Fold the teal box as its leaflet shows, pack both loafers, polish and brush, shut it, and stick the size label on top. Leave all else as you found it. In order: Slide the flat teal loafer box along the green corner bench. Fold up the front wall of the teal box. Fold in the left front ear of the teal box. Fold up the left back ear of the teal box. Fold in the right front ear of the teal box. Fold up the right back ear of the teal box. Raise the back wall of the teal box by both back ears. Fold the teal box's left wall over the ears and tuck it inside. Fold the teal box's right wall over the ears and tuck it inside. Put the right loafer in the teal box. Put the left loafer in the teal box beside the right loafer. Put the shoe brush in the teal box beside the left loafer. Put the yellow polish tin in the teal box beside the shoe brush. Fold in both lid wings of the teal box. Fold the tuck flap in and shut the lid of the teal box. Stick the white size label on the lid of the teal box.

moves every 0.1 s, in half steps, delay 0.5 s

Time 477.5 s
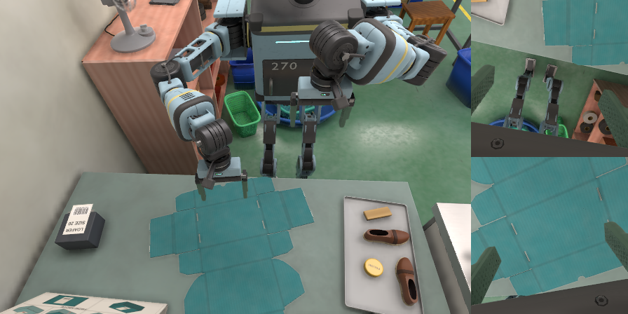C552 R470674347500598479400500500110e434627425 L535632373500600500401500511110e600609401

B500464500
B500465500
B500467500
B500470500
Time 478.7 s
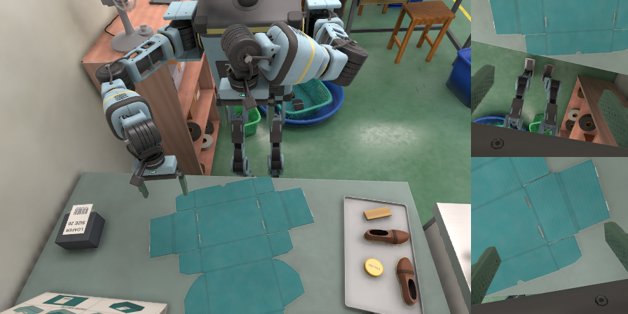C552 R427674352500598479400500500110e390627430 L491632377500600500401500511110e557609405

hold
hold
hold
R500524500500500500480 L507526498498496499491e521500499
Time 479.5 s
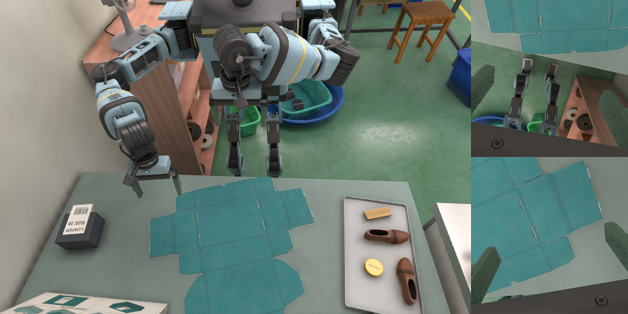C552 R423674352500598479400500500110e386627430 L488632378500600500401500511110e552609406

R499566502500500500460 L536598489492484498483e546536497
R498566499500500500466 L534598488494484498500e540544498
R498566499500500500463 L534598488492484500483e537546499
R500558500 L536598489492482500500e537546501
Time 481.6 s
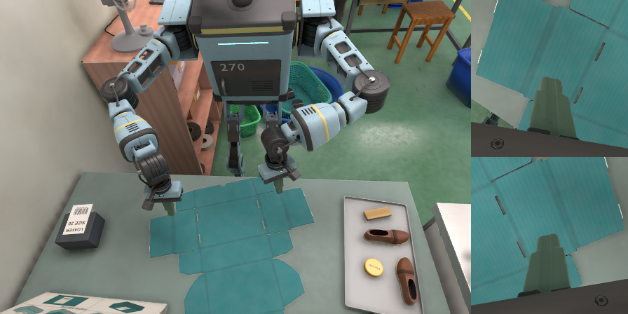C552 R422707352500598479400500500000e387642430 L515709369507598481406500466000e582638407

R496546435466514504500 L530562425489482495500e457530497
R496544437467514502500 L523552442491486496500
R495542439468514502500 L516542463493492496500
R497540454477510502500 L509538482
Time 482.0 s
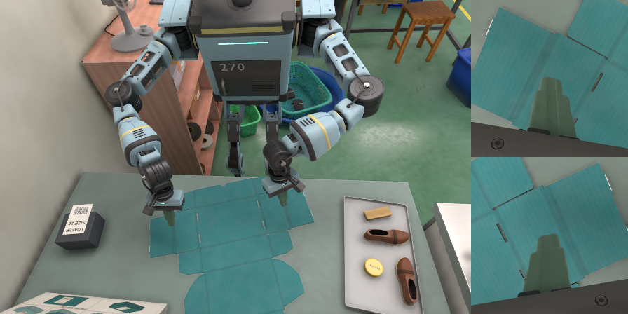C552 R422713345498595468400499505000e389646430 L519715361510597477409500459000e579641407

R501536471485506502500 L503534495
R500532485492504500500 L501520498
R499532496e521512497
R498524499
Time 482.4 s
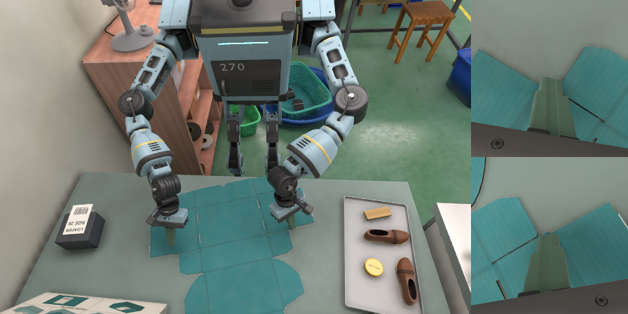C552 R421724329490583445401499517000e397654428 L525729344517594472415500448000e571648407

hold
hold
L498510501
R500508508 L497508505
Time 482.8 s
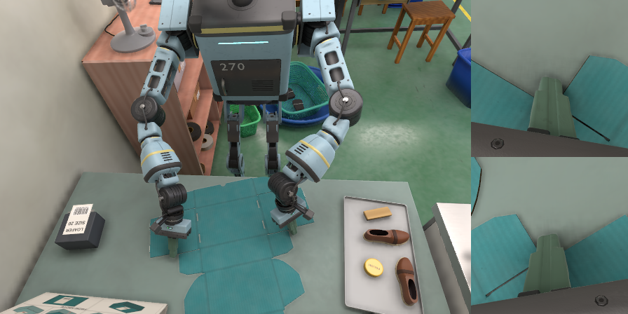C552 R420731324487577437402500521000e406660427 L526734343518594471415500447000e568652407

R498506522502502501500 L497506512
R503506538502506501500 L502504517502504501500
R505506551502508501500 L504504524502506501500
R508504558502508499500 L510504525502508501500
R509506560502508499500 L513504522502508501500
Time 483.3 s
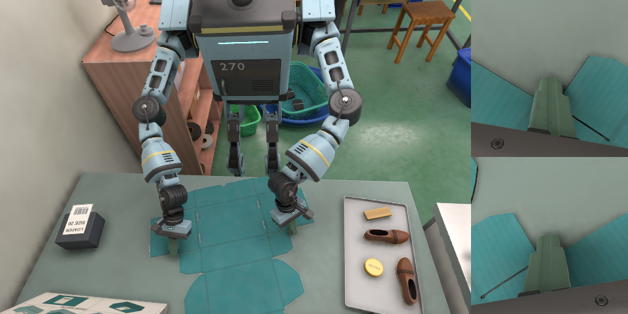C552 R420732324487576437402500521000e407660426 L526734343518594470415500447000e568652407

R508506558504510499500 L515502520502510499500
R508504558504510499500 L517502523502510499500
R509504560504510499500 L516502525502512501500
R510504558504510499500 L514502524502512501500
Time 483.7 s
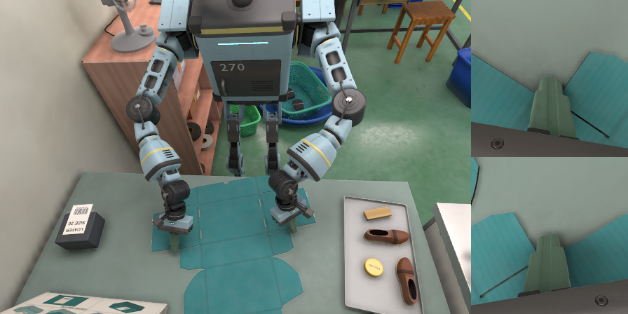C552 R421732330484576437403500524000e400661429 L526734345517594469414499449000e571652407

R510504556504510501500 L512504524502510499500
R510506556502510501500 L513504522502510499500
R510506556502510499500 L511506519502510501500
R508506556502510499500 L510506519500508500500
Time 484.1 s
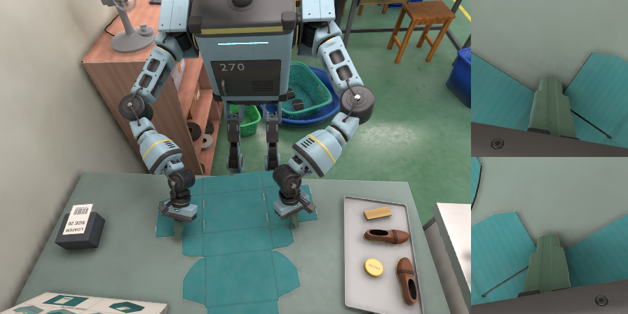C552 R422732340481576437405500530000e392662434 L529734349515594469411500455000e578651409

R507506551502508501500 L510506517501506498500
R507506545504508501500 L508506517502506499500
R507506537504506499500 L509506515
R505506528502504499500 L507508512502504501500
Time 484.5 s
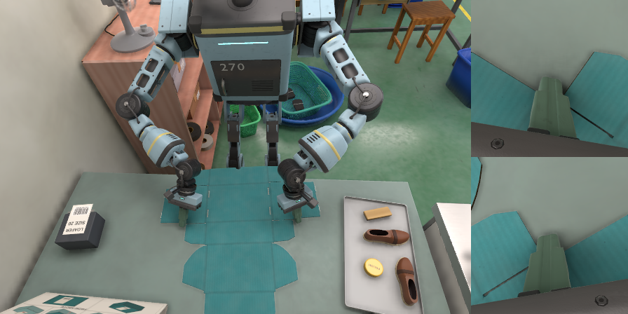C552 R425732353476576440407500537000e388664437 L532734354512594468407500464000e584650410

R502506517
L504508507
R500506506
hold
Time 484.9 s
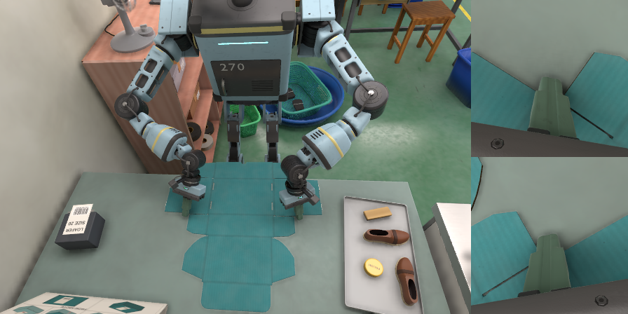C552 R427732363472576441410500543000e385666441 L533734356511594467405500469000e587650411

R501504504504502501500 L503506505
R497498503 L502498499503502497500
R495490503506502500510 L500490494505504497500
R503484503509498498508 L496478507504512501500
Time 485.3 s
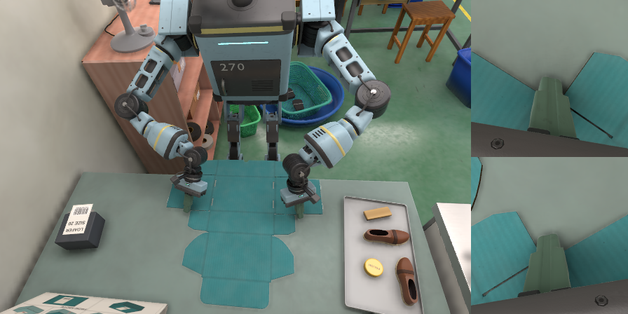C552 R427732366471576441411501545000e385666442 L534734357509594466404499471000e589650412

R515482506514490495511 L492470531501522504500
R526486513520482495500 L493466550501530504500
R531484514524478494508 L492462562502534507500e549472519
R531482516527478492500 L484464577502534509500e548472523
R531482516527478492509 L477470589502532509500
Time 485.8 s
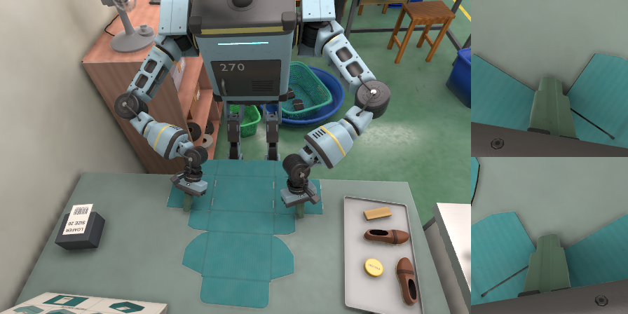C552 R427732367470577444411499546001e384666441 L534734357510594468404501472000e588649412

R533482515525478492500 L465482594500522506500
R537488518527480492514 L458498597500510506500
R544492515528482495500e525486474 L452506597498504506500
R555500512528484495524e540490467 L450508597496500507500e481528493
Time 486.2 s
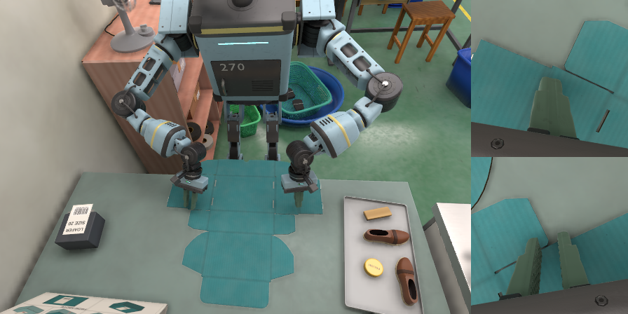C552 R431729368478584450407498537019e383662440 L533727365502595468401498489000e597644415

R572512508531488493500 L452510597498500508500e473534491
R585522506530494495529 L453510593498500506500e467538491
R586528504528498497500 L461510579498500506500e465538491
R576528501521500497509 L471506557e470530494
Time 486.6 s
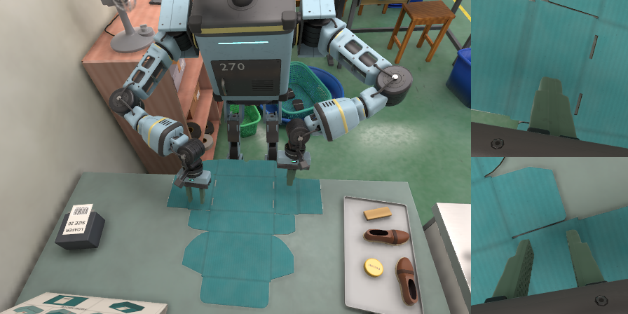C552 R439724372492594467402498519043e385658437 L525722387489594469401492509000e603644419

R551534503515500500500 L484504531499500502500e484518498
R525530500506500500500 L494500509
R508536502
R500532500
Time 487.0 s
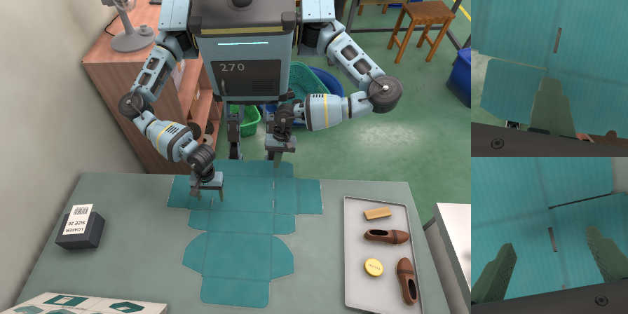C552 R455726374498599489401499510081e398658429 L515723409484593467401487510000e598651417

R498530499
hold
hold
hold
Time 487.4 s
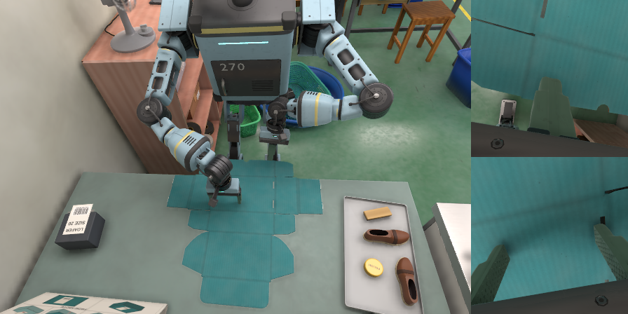C552 R466733374499600501400499510090e412662425 L511724416482592466402485510000e594655416

hold
hold
L500498494
L500498492
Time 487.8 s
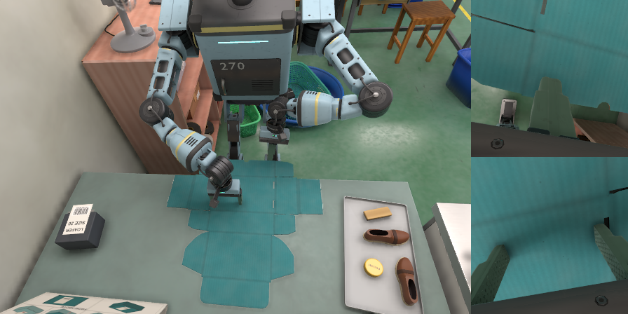C552 R467733374499600500401499510090e413662425 L511724417483592466402485510000e594655416

hold
hold
L502500494
hold
L498504499498502501500
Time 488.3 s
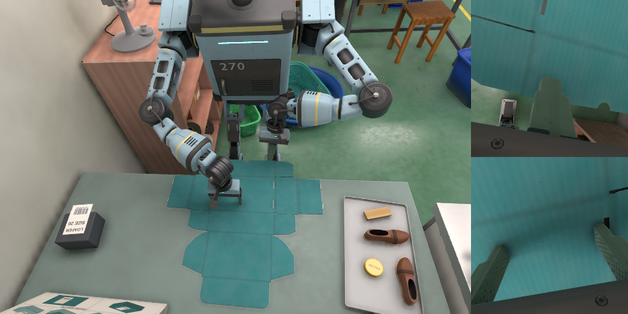C552 R467733374499600500401499510090e413662425 L511724417483592466402485510000e594655416

L490512514490506506500
L484520529484510512500
L480526538477512517500
L476530543475514518500
L472534544474516520500e491558529
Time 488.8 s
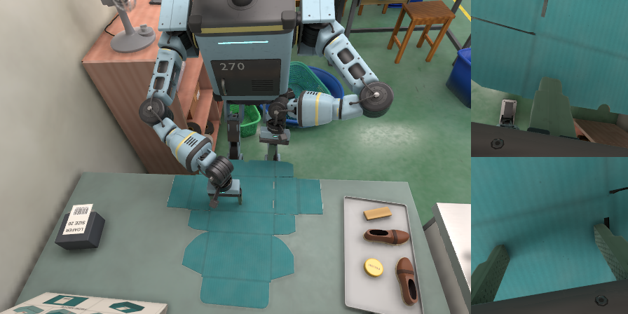C552 R467733374499600500401499510090e413662425 L511724416483592466402485510000e594655416

L465544532477514517500e481556524
L457562507485510511500e467552516
L455564482492504506500e461536506
L466542462e470512494
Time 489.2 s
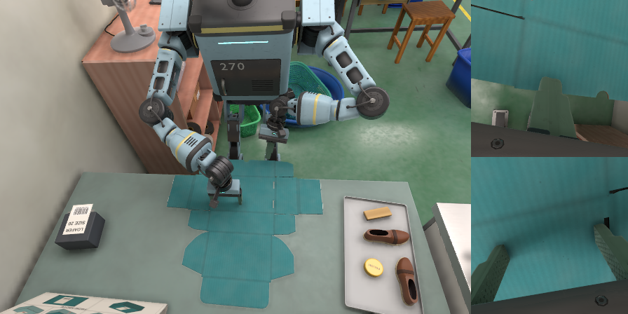C552 R467733374499600500401499510090e413662425 L509728422473586457404479519000e594663420

L478504457
L491468465
L495442472
L498432468e507456473
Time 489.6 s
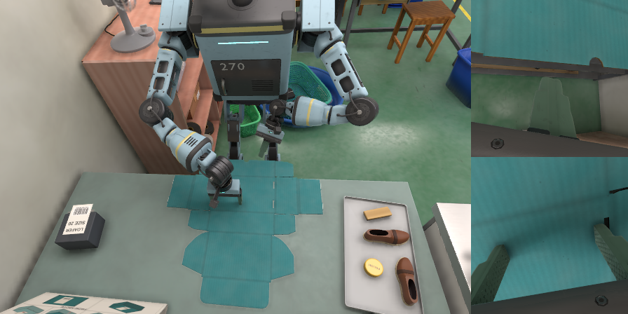C552 R467733374499600500401499510090e412662425 L501738430459575448409472532000e590675425

L497432456502502501500e508444469
R499530504 L496436445510502501500e516432471
L497444439518502501500e521424474
L498456435529504501500
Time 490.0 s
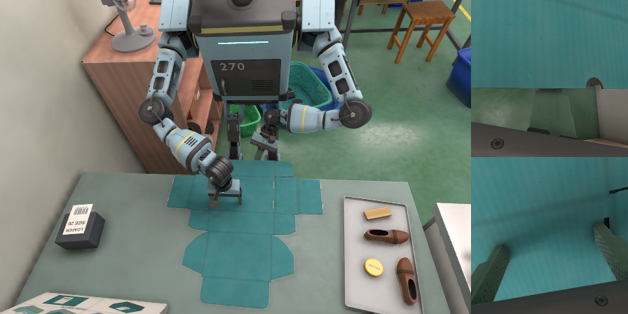C552 R467733374499600500401499510090e413662425 L495740423457574447410471532000e586675423

L498470435534504503500
L497486433536504503500
L494504434536504505500
L494524434534502505500e482460483
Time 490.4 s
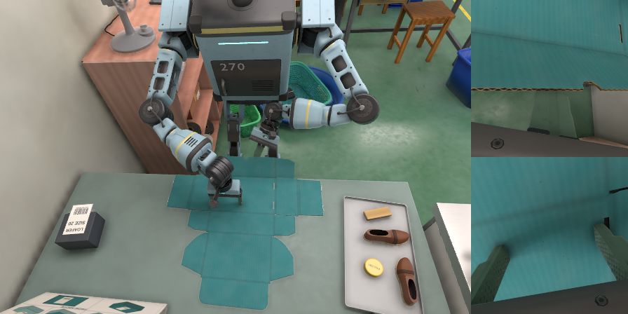C552 R467733373499600500401499511090e413662425 L495726416457575450410470532000e589664417

L495534441530500504500e472474482
L497536456520500501500e474492487
L500536469512500501500e479506493
L499540471506500500500
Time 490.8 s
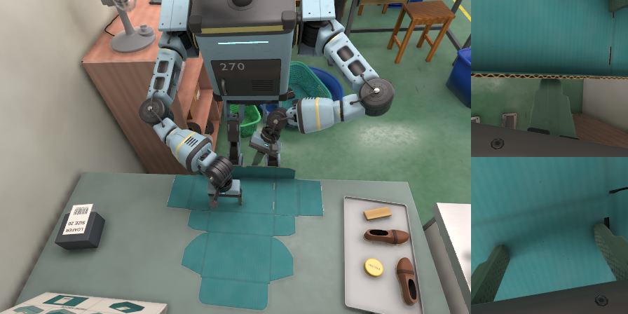C552 R467733373499600500401499511090e413662425 L494720404455584471411462526000e592648413

L501542473503498497500
L502536478501498496500
R498504491500500500500 L500502506502502501500
hold
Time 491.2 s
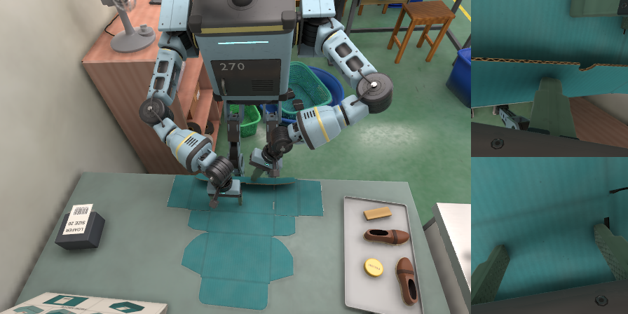C552 R467733373499600500401499511090e413662425 L493724394452587489413455518000e588643410

hold
hold
hold
hold
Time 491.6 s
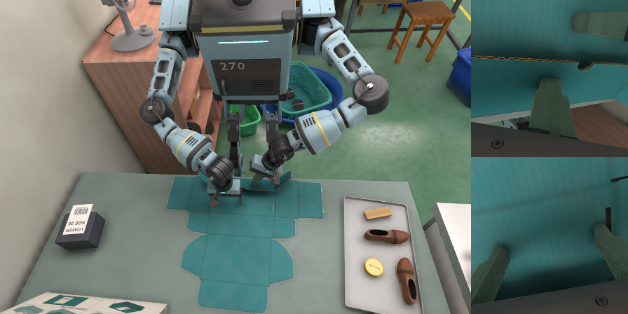C552 R467733374499600500401499511090e413662425 L493727389451587492413453517000e586643410

hold
hold
hold
hold
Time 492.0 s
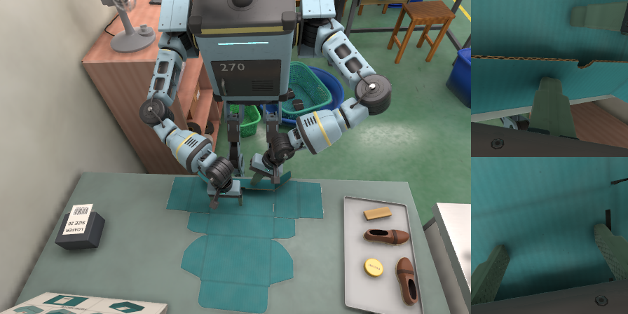C552 R467733373499600500401499511090e413662425 L493726390450587493414452518000e587643410

hold
R498512499 L502516494503498497500
R498518499 L502524484502498494500
R498520499500500500500 L501530482503500497500
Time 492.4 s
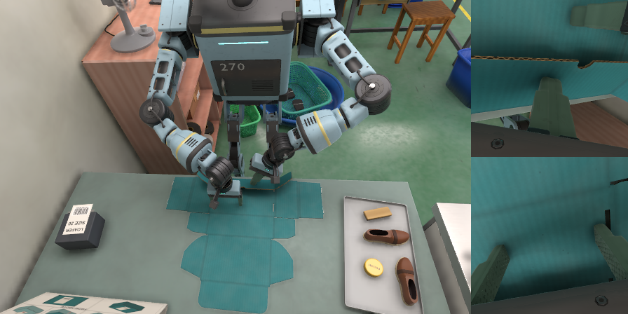C552 R467733373499600500401499511090e413662425 L493726390451587493414452518000e587643410

L501534482
L502532484
L504520491501498496500
L512496503e502486499
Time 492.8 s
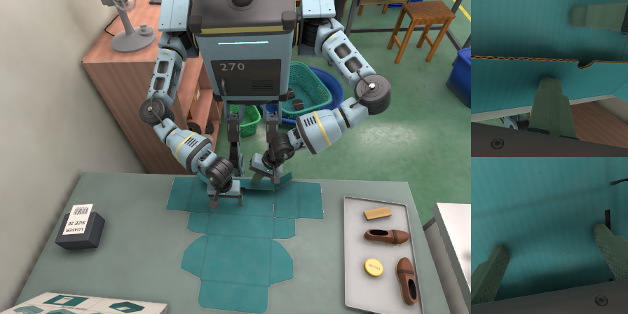C552 R467733373499600500401499511090e413662425 L492726390451587493414453517000e586643410

R499520502 L522478518500498492500
L539466541497498487500
L549464560496496483500
L555478568493494478500
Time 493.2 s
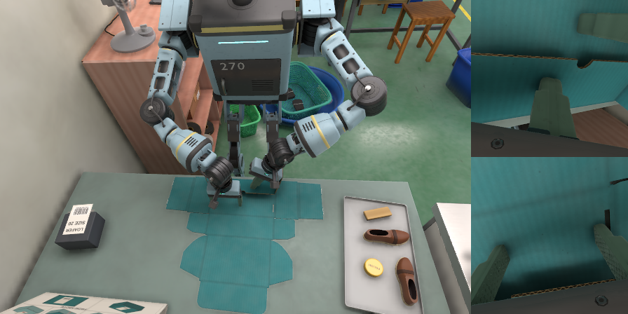C552 R466733373499600499401499511090e413662425 L492729388451587494413453517000e584645409

L559500569492494473500
L559522561492494469500e500500500
L554536545492492469500e485508494
L544536530494492474500
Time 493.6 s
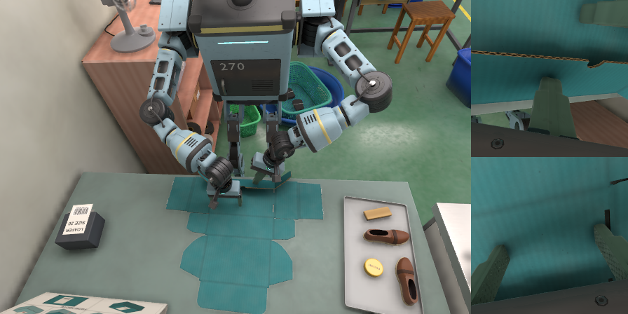C552 R466733373499600500401499511090e413662425 L495725391455589493412456517000e588640410

L532530521497494481500
L518516511499496489500
L506506502499498496500
L501502498
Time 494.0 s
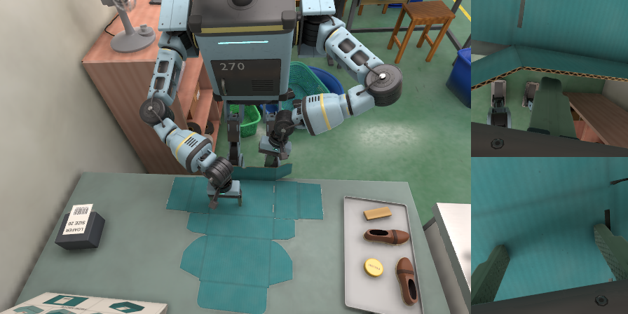C552 R466733373499600500401499511090e413662425 L509723407474596486404476515000e593637412

hold
hold
hold
L498504499
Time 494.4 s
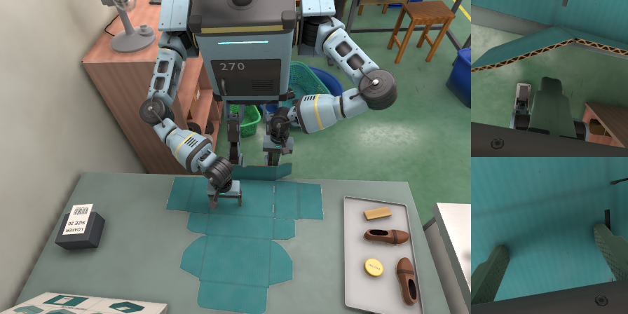C552 R466733373499600500401499511090e413662425 L516729412489598481401491511000e590640411

L498504501
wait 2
L501502498
hold
L511504488
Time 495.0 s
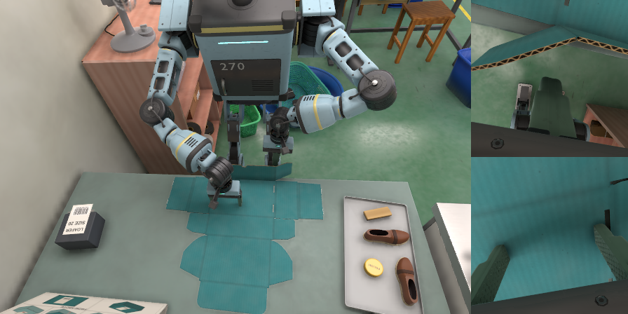C552 R466733373499600500401499511090e413662425 L516729413490598481401492511000e590640411

L530508471500502500500
L545508452
L549506438502502501500e537476516
L536504427507502504500e524474510
L508502420512502511500e508482502
L476500426516502517500
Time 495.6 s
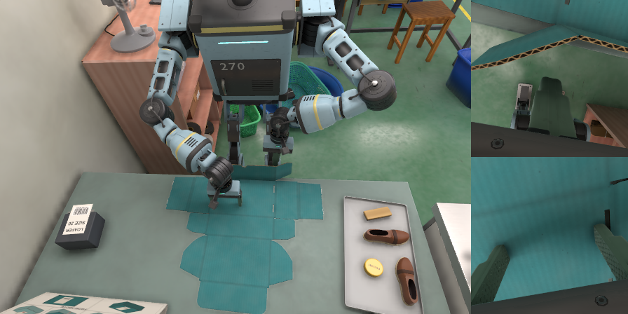C552 R466733373499600500401499511090e413662425 L516730413490598481401492511000e590640411

L445502440520502518500
L427500464520504509500
L420500498520504495500
L429500525516504488500e419502471
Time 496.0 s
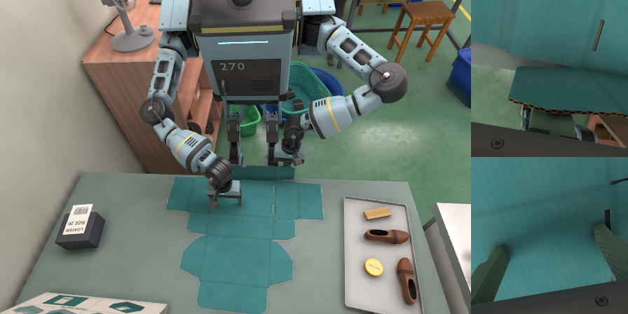C552 R466733373499600500401499511090e413662425 L525731402489598482401491512000e598636414

L446500540514504485500e433496479
L472502536509502488500
L489502518
L506502493499500502500
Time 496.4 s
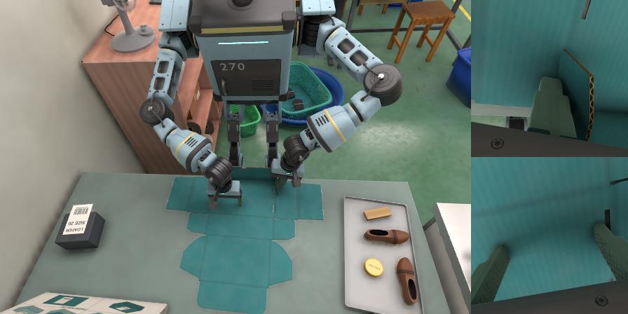C552 R466733372499600500401499511090e413662425 L516731387478597497403478511000e590637410

L520502470494498509500
L541500453489496512500
L563498446485498509500
L570498438488498499500e544488515
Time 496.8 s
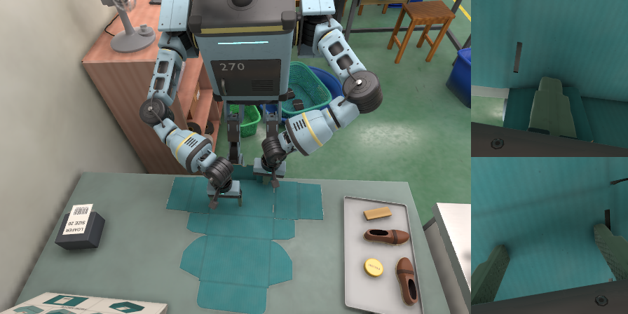C552 R466733372499600500401499511090e413662425 L505731394488599507402487512000e576637406

L563496425494498490500e510488503
L551496416502500484500e485496494
L547500415505502483500e471506491
L543500412504500485500e462510488
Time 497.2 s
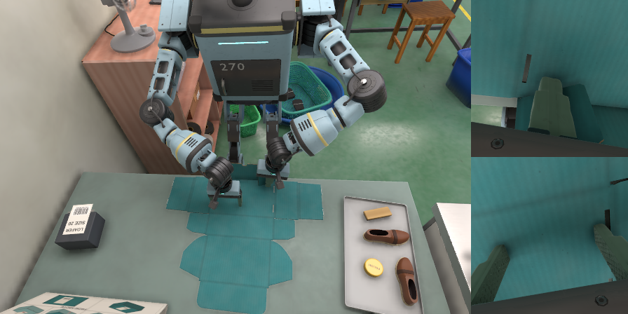C552 R466733372499600500401499511090e413662425 L509731389483599502402483511000e582637407

L545502413504500485500
L536506416504500486500
L522510423503500490500
L511514443
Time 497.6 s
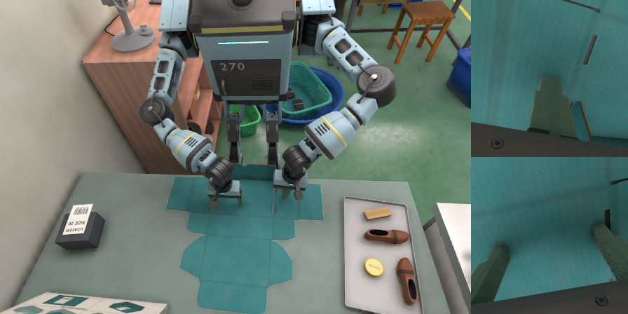C552 R466733372499600499401499511090e413662425 L523730374488599498401489511000e586635409

L504518470
L501522488
L500526494
L501524498
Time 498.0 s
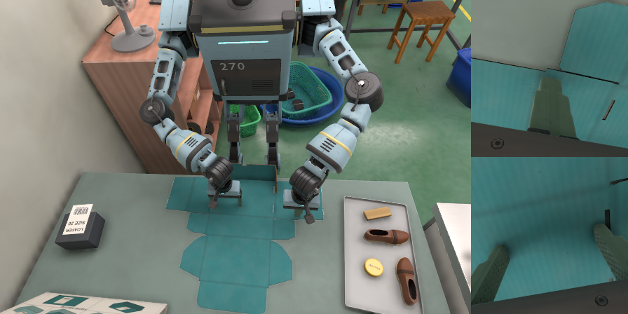C552 R466733372499600500401499511090e413662425 L532730355499600501401499512000e577639406

hold
L501510498
hold
hold
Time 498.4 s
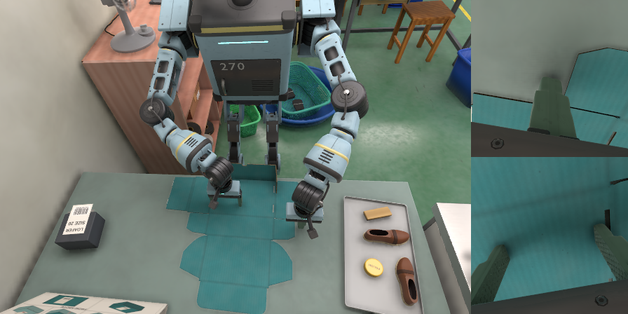C552 R466733372499600500401499511090e413662425 L533733347501600501401501512000e569645406

L493508496
L485504494
L479504494
L478504496
hold
L492504498
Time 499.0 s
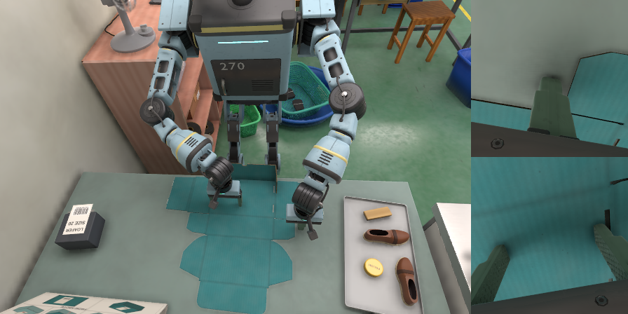C552 R466733372499600499401499511090e413662425 L533735347501600500401501512000e568646406

hold
hold
L492490498501500511500
L492476498503500521500
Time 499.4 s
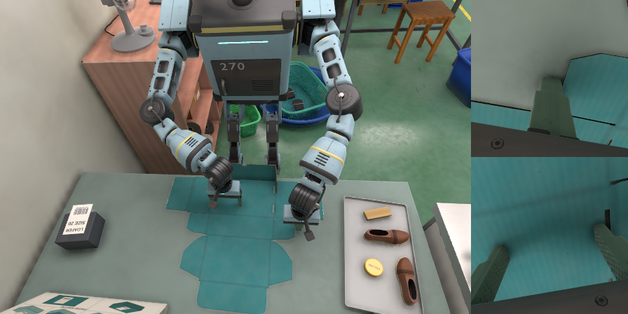C552 R466733372499600499401499511090e413662425 L530735347501600501401501512000e566647406

L486468498503500530500e541484502
L481468501504502532500
L473468501506502534500
L464472503505500536500
L451478504504500534500
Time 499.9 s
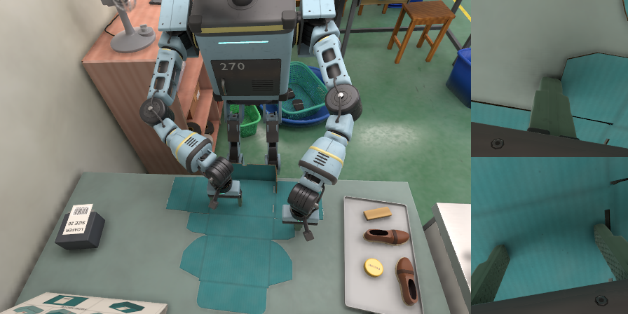C552 R466733372499600499401499511090e413662425 L530735347501600501401501512000e567647406

L440486507503500528500
L436494506502500515500
L432500507
L432512507
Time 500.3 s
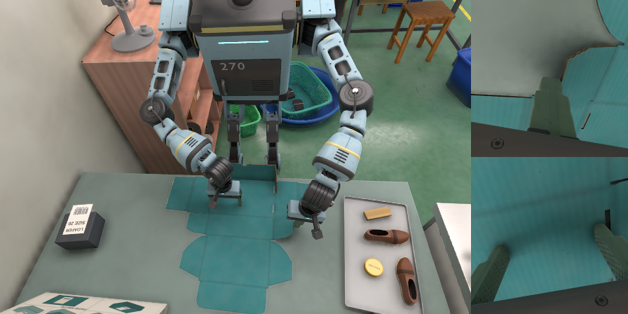C552 R466733372499600500401499512090e413662425 L528728347480598504403480512000e575645407

L436524506e452510494
L447532505e453514496
L458532502e459518500
L467528502
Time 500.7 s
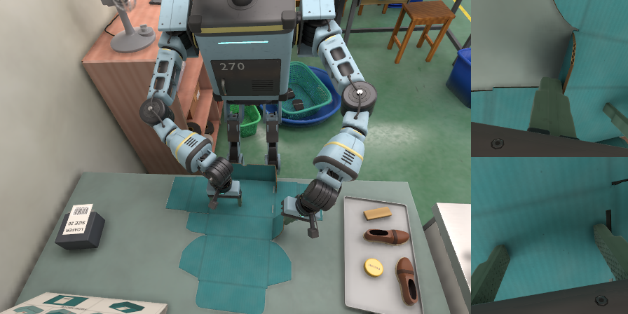C552 R466733372499600500401499512089e413662425 L518723348460591506409460511000e575647407

L470522503
L481512501
hold
hold
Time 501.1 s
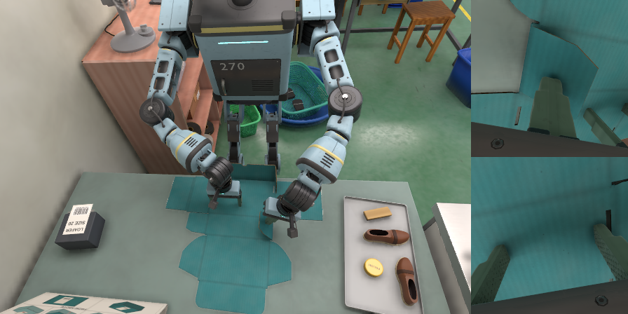C552 R466733372499600500401499512089e413662425 L503727350459591506410459511000e566650406

hold
hold
L501504496
hold
